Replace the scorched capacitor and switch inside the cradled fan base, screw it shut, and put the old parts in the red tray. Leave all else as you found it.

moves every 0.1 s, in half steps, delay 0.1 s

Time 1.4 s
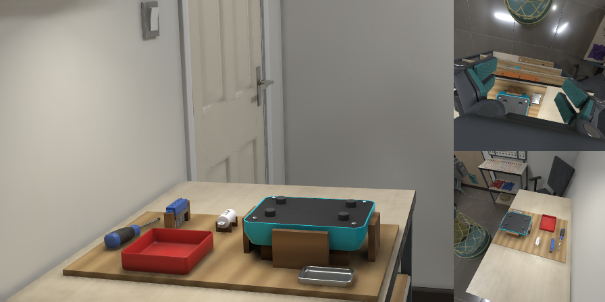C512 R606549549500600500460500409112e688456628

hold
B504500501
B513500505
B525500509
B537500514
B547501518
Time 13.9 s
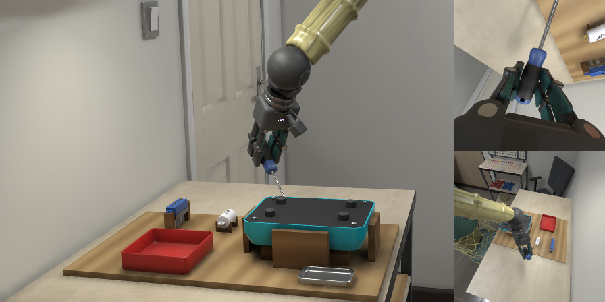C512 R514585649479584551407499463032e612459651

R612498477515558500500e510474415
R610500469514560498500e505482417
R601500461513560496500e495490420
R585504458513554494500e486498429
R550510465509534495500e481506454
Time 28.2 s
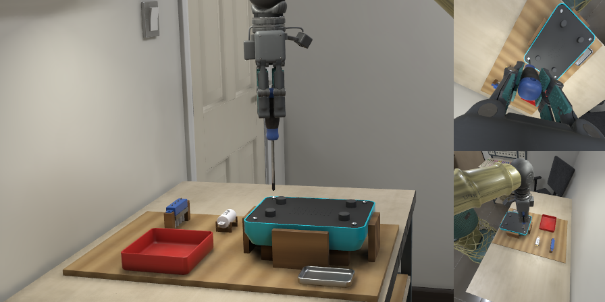C512 R516553607500600499490499401031e606483686

R502496499500614500500e527448453
R500496500500614500500e527446447
R500496500500618500500e527446441
R500496500500620500500
R502496499500616500500e527446428
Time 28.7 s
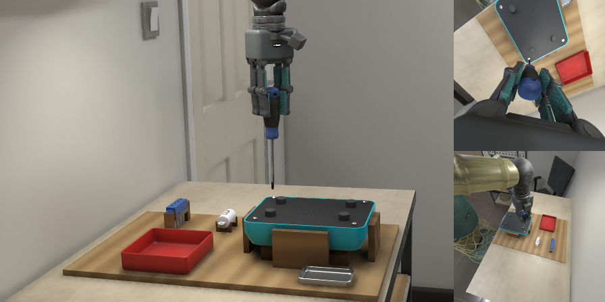C512 R517553607500600499407499464031e614468672

R502496499500616500500e524450425
R500496500500596500500
R500498500500550500500
R500498500
hold
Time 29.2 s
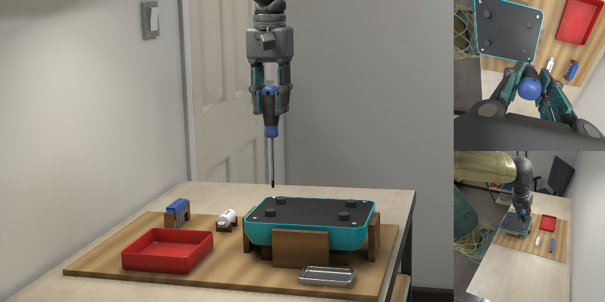C512 R517552607499600500408500539031e620457656

R500500500500500500500
hold
hold
hold
hold
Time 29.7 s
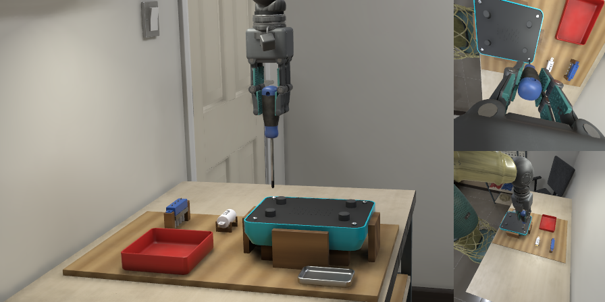C512 R517552607499600500408500539031e620456655

R500498500
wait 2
R502506499e497504505
R502512499e495506504
R502516499e494504502
R500518500e492504501
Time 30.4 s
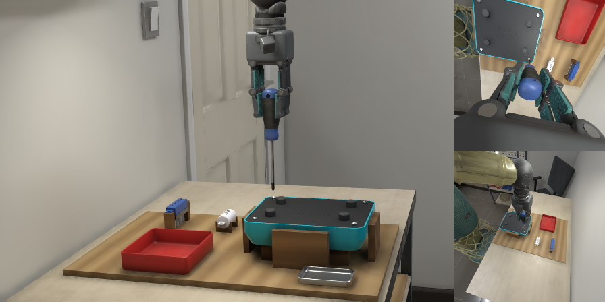C512 R517554608499600500408500539031e619457656

R499516498e492504501
R499514498
R500508500
R500506500500492500500
R500506500502450499500e486522536
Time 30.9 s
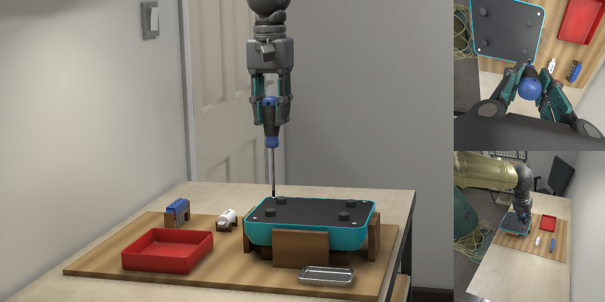C512 R517557607500600499408500538031e618458656

R500506500502406499500
R499506503499386498500e473554580
R498506501497382499500
R498504501500380500500e469562573
R499504498500382500500
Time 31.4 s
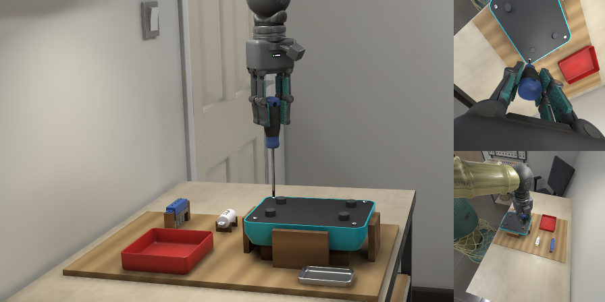C512 R517558608500600500408500461031e613468671

R499504498498384501500e473558559
R499504498497386499500
R499504498497386499500e474558548
R499504498498386501500e473560547
R500504500498390501500
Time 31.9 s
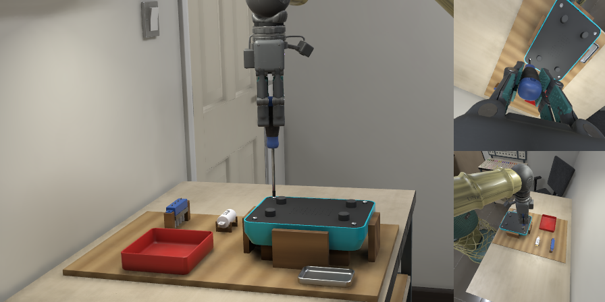C512 R516558607500600501492501400031e606482685

R500504500497390499500e478554536
R500504500498390501500
R500504500498390501500e480552530
R500504500498392501500
R500504500500392500500e480548523
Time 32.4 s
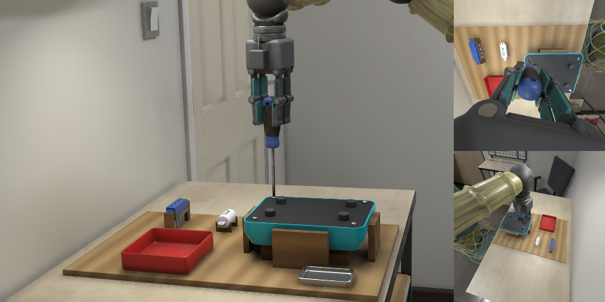C512 R517557608500600501581501442031e600495693

R500504500500392500500
R498504501498392501500e481546519
R498504501498392501500
R498504501498392501500e484542516
R500504500499392503500e484544516
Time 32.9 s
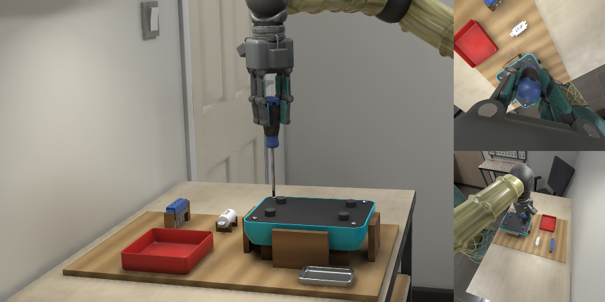C512 R517557608500600500592500538031e595506698

R500504500499392503500
R500504500498392501500e485540511
R497504499500392500500
R497504499500394500500e485538507
R498504501499412503500
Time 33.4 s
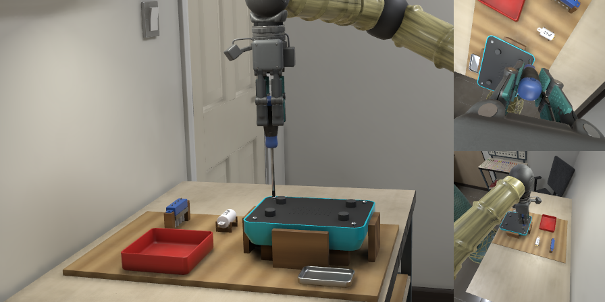C512 R516557608500600501516499599031e591516700

R500504500499452503500
R500504500498486501500
hold
hold
R499492498
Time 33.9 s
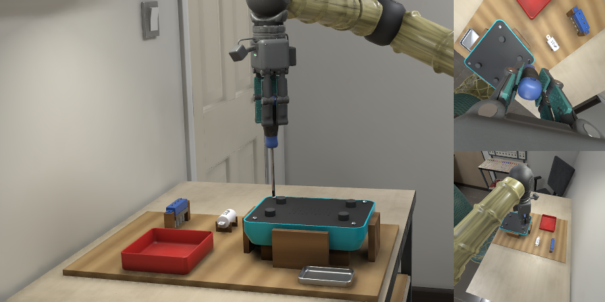C512 R516557608500600500476500597031e590520701

R499480498500508500500
R499480498500546500500e505482496
R502490499500586500500e509474495
R502496499500604500500e515466493
R501496497500606500500
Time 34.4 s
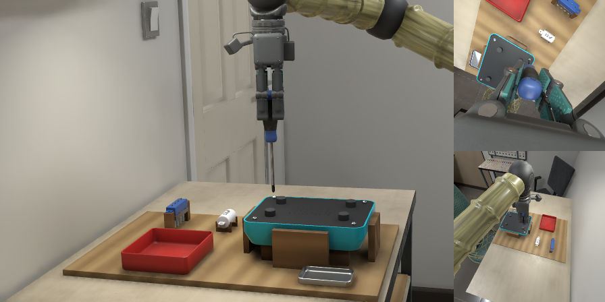C512 R516555608500600500519500598031e591516700

R501496497500608500500e516464491
R501496497500606500500
R500498500500606500500e515464489
R500496500500608500500
R501496497500608500500e517462486
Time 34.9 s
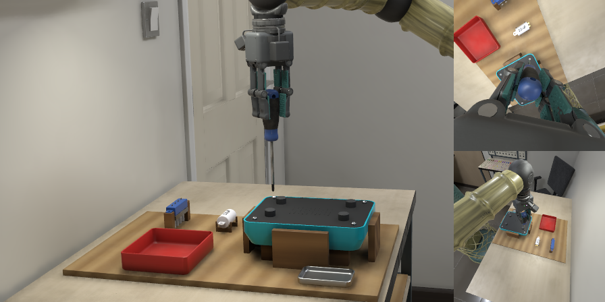C512 R516554608500600500593500536031e596506698

R499496498500608500500
R500498500499608498500e520460483
R500496500500606500500
R502496499500606500500e520456479
R501494497500610500500e520456479
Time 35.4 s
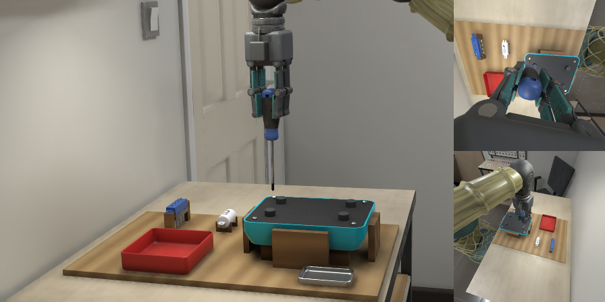C512 R516554608500600500580500440031e601494693

R500496500500612500500
R500498500500612500500e524452469
R501496497500612500500
R501496497500612500500e525450460
R501494497500612500500e524452459
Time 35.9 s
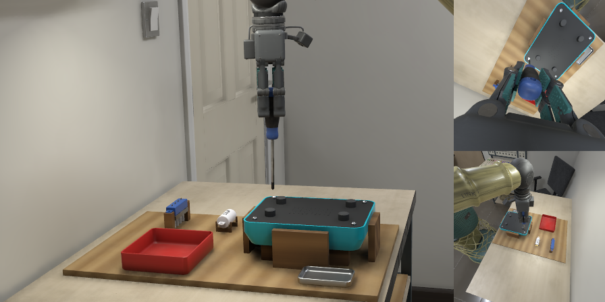C512 R517553608500600500487500401031e607481685

R500496500500614500500
R500496500500618500500e528444445
R501496497500616500500e527448441
R499496498500618500500e527446435
R500496500500620500500e529446426
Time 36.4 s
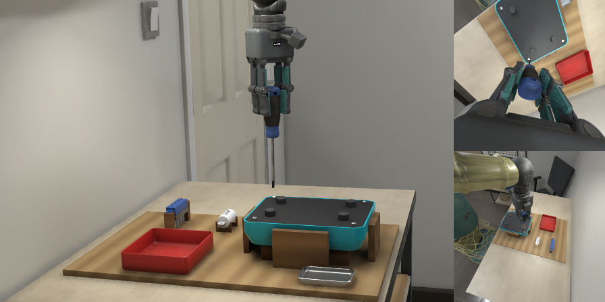C512 R517552607500600500406500465031e614467671

R502496499500618500500e529448419
R502496499500590500500
R500496500502542499500
R498500501502512499500
hold
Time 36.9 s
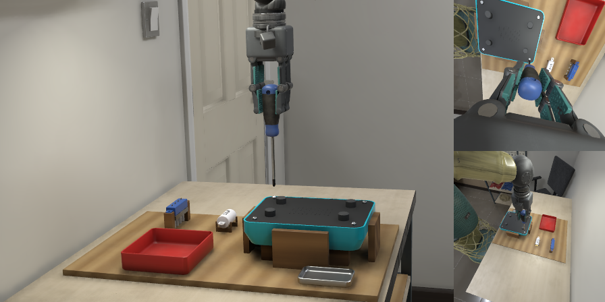C512 R517552607500600500408500539031e620456654

hold
R503506501e499506511
R501514504
R499518504
R500518500
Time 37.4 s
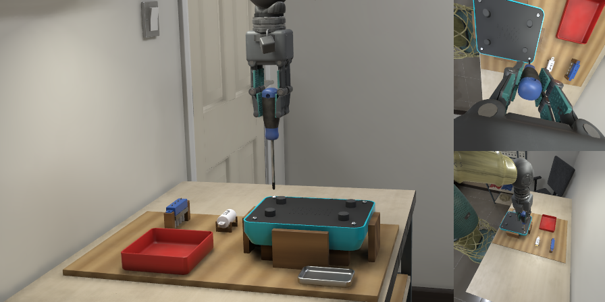C512 R517554608500600500408500539031e620457655

R501516497
R499514498
R500510500
R500506500500492500500
R500506500500450500500e488522542
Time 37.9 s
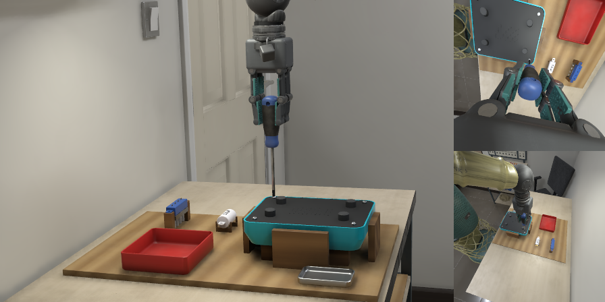C512 R517557608500600500408500539031e618457655

R500506500500406500500e478542574
R498506501500386500500
R498506501500380500500e471558581
R499504498500380500500
R499504498498380501500e472560570
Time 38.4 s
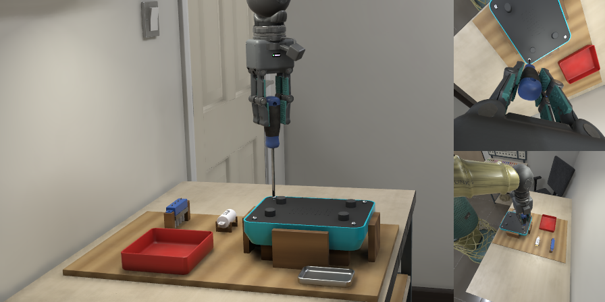C512 R517557608500600501413500451031e613467670

R500504500497382499500
R500504500497384499500e474560557
R502504499500386500500e474560550
R502504499500386500500
R500504500499388498500e477554539
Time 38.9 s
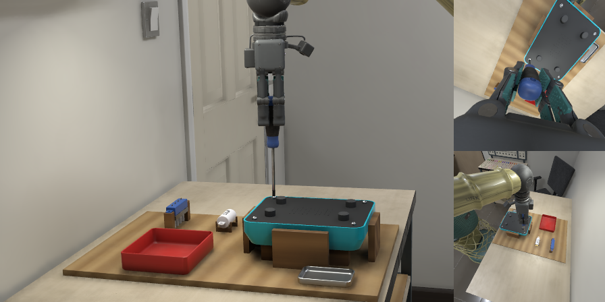C512 R517557608499600501492501400031e606482685

R500504500499386498500
R500504500500386500500e477554533
R500504500500390500500
R500504500500390500500e479548526
R500504500500392500500
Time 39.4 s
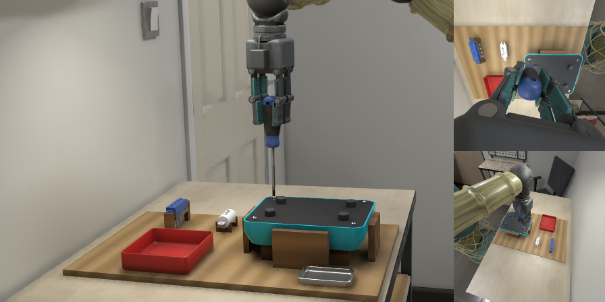C512 R517557608500600500582501443031e601495693

R500504500498392501500e481546521
R500504500498390501500
R500504500500390500500e482546516
R499504498500392500500
R499504498500392500500e481544512
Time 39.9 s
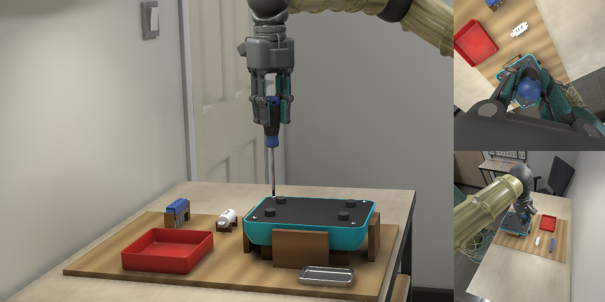C512 R517557608499600501587500550031e596506698

R499504498500392500500
R500504500497390499500e483542512
R500504500499390498500
R500504500500392500500e483540507
R500504500500416500500
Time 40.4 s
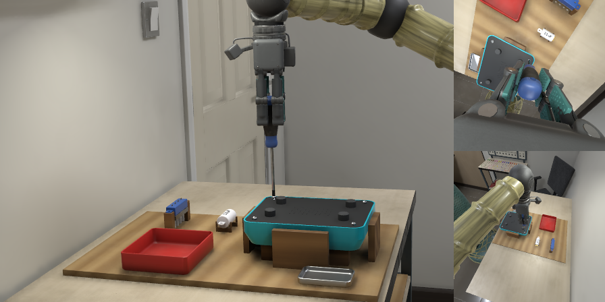C512 R516557608499600500504500600031e592515701

R498504501499458498500
hold
hold
R501492497
R500480500500506500500
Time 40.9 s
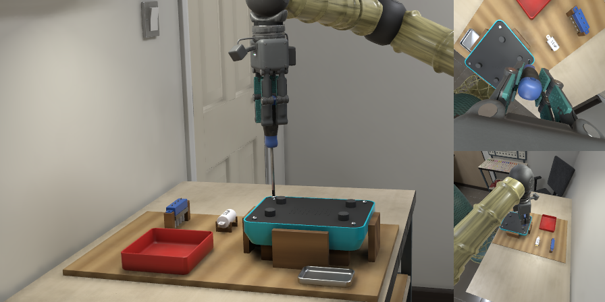C512 R516557608500600500476500597031e590519701

R502480499500544500500e507480496
R501490497500586500500e511472494
R499496498500604500500e515466493
R499496498500606500500
R502496499500606500500e516464491
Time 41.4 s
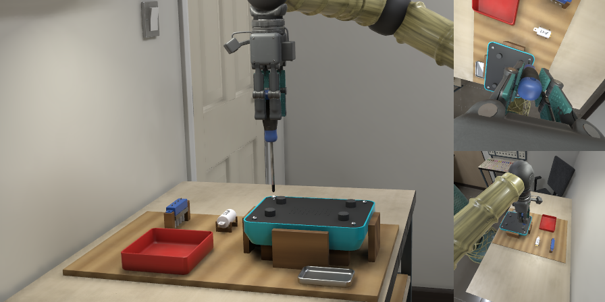C512 R516555608500600500529500596031e592513700

R502496499500608500500
R499498498500606500500e515464489
R501496497500606500500
R502496499499608498500e518460486
R502494499500608500500e518462486
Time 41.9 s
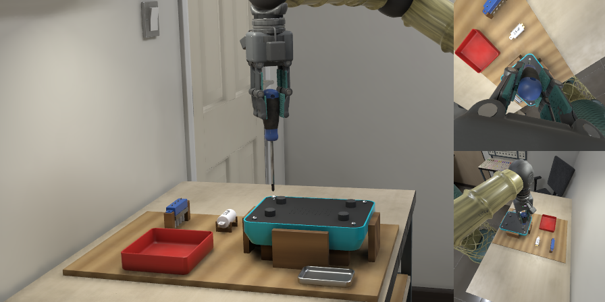C512 R516554608500600500599500517031e597503697

R500496500500608500500
R499498498500608500500e520456479
R499496498500606500500
R500496500500608500500e522456476
R500496500500612500500
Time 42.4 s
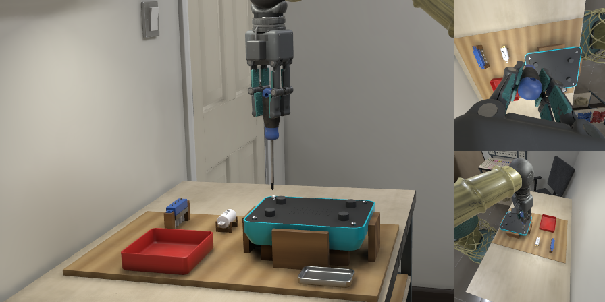C512 R516553608500600500566500425031e602491691

R502496499500612500500e522452470
R501496497500612500500
R502496499500612500500e525452460
R500496500500612500500
R500496500500614500500e526448452
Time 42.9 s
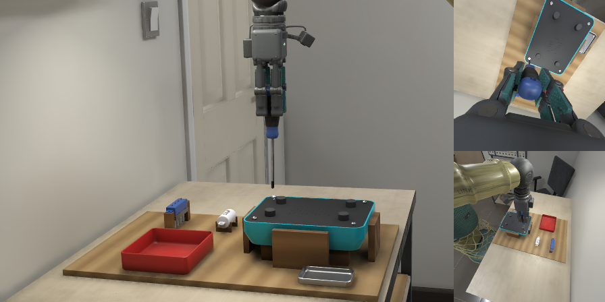C512 R517553608500600500477500403031e609478682

R501494497500616500500
R501496497500620500500e527446439
R499496498500618500500
R500496500500618500500e529450428
R500496500500618500500
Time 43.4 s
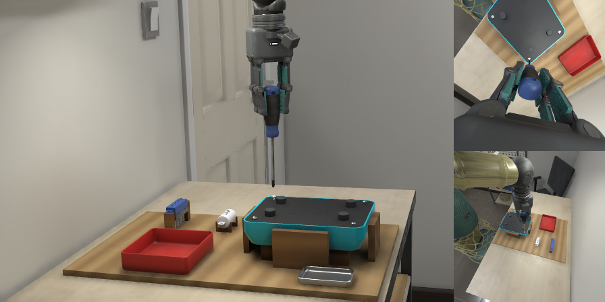C512 R517552608500600500401500487031e616463666

R500496500501592502500e521462434
R499496498501544502500
hold
hold
hold
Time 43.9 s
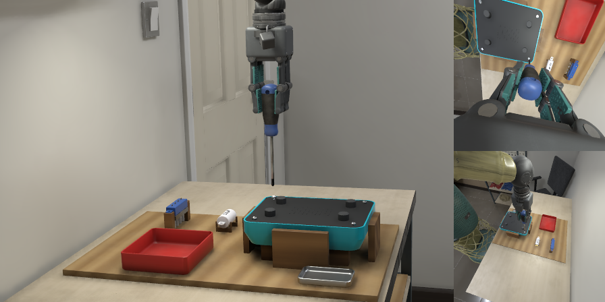C512 R517552608499600500408499539031e621456654

hold
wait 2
R501498497
R501498497
hold
hold
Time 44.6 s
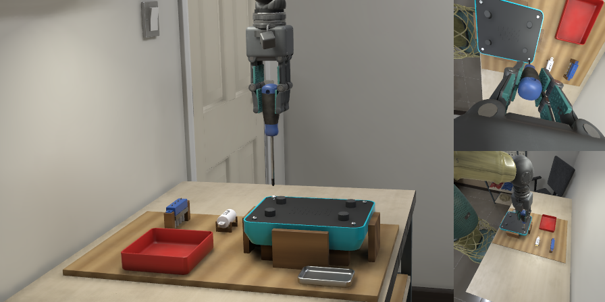C512 R517551608499600500408499539031e621456654

R502508499
R501516497
R501518497
R501518497
R500516500
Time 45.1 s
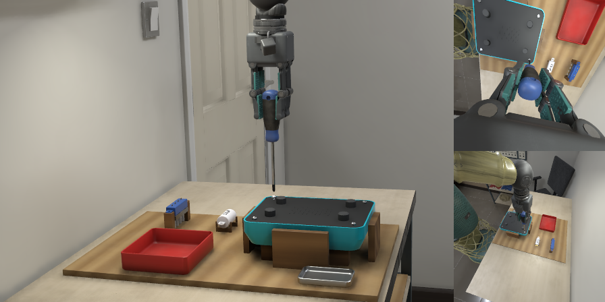C512 R517555607500600500408500539031e620456653

R500512500
R499508498
R499506498500492500500
R501506497500450500500e484524543
R500506500499406498500
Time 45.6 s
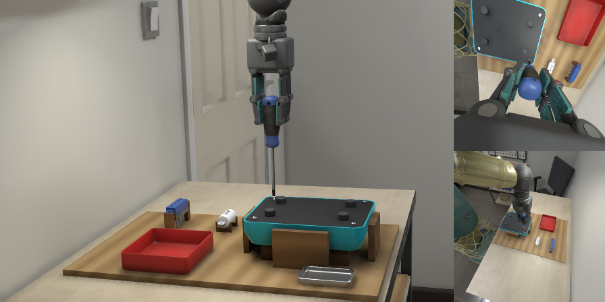C512 R517557607499600500407499537031e619456653

R499506503499386498500e471556587
R499506503499382498500
R500504500500380500500e470560577
R499504498498382501500
R500504500497382499500e472560564
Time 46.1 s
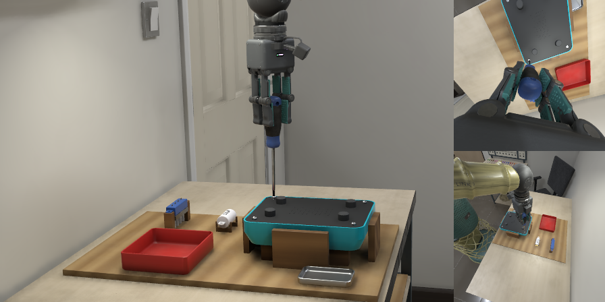C512 R517557607500600501426501433031e612469673

R498504501498386501500e473562559
R499504498498386501500
R499504498498386501500e475558548
R499504498498386501500
R498504501496386499500e477558541
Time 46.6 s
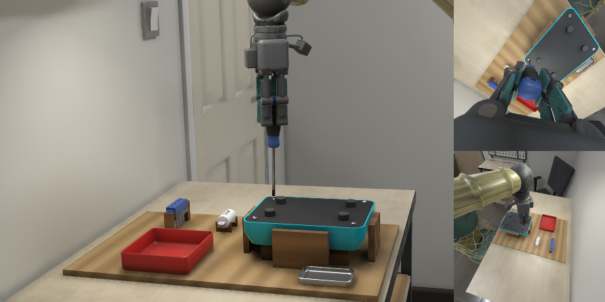C512 R517557607500600502523502403031e605483686

R498504501496388499500
R500504500497390499500e479554534
R499504498498390501500
R500504500497392499500e481550527
R500504500497392499500
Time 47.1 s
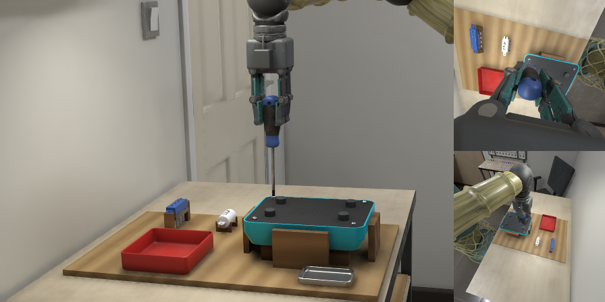C512 R517557608499600501596501470031e600496694

R500504500497390499500e481548521
R500504500498390501500
R500504500498392501500e482546516
R500504500500392500500
R497504499500392500500e481542512
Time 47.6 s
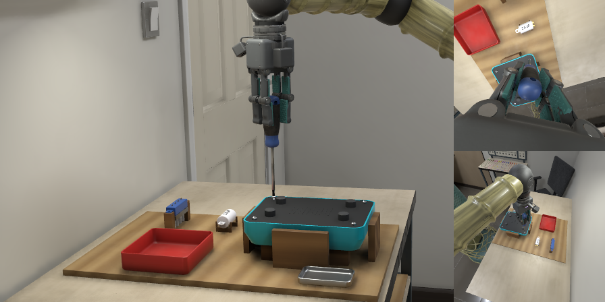C512 R517557608499600500575500566031e595507698

R498504501500392500500
R498504501498390501500e485542511
R500504500498390501500
R500504500498416501500e487532506
R499504498500460500500
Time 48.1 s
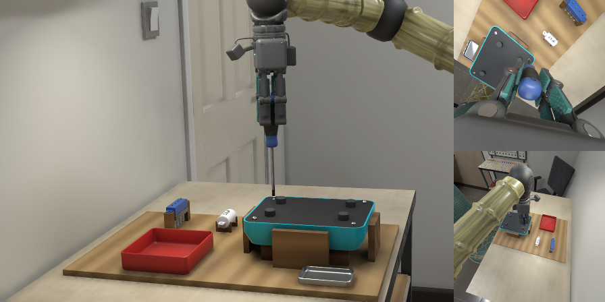C512 R517557608500600500493500600031e591517701

hold
hold
hold
R500492500
R500482500498508501500
R500482500500546500500e507480496
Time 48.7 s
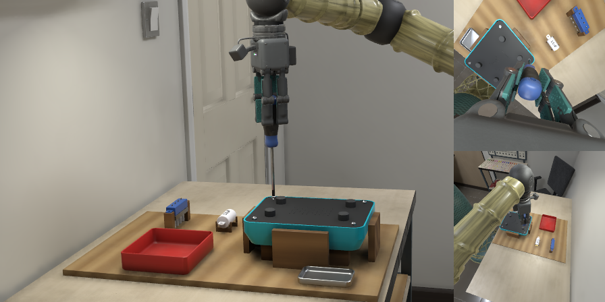C512 R516557608500600500476500597031e590519701

R499490498500586500500e510472493
R499496498500604500500e514466491
R501498497499606498500
R502496499500606500500e516462491
R501496497500608500500
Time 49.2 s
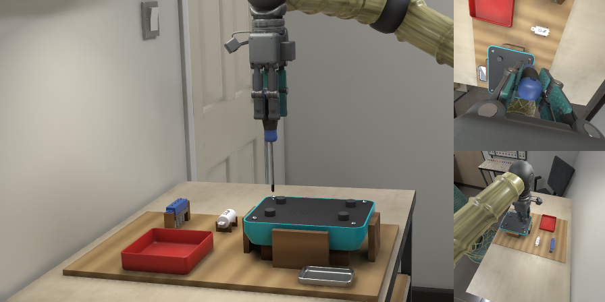C512 R516554608500600500538500592031e593511699

R501496497500608500500e517462488
R501496497500608500500
R500496500500606500500e518460486
R500496500500608500500
R502496499500608500500e519460481
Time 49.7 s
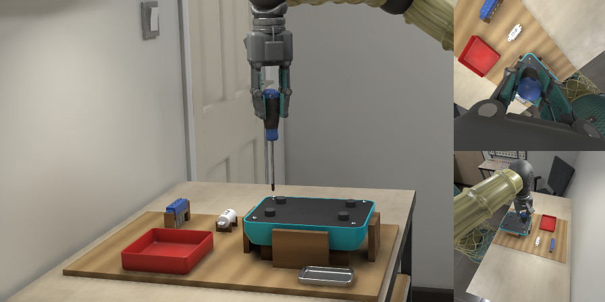C512 R517554608500600500600500507031e598500696

R501496497499606498500
R499496498500606500500e518458477
R500496500500610500500
R502496499500612500500e522452472
R502496499500612500500
